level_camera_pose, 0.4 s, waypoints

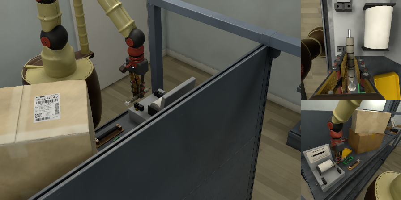R -99 1069 1509, 0 100 1, 74 1 -68, 16. Camera 1236, -3 59 80, 100 5 0
R475767627500600501574501432016

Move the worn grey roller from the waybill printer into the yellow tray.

R471768590500600501581501441001
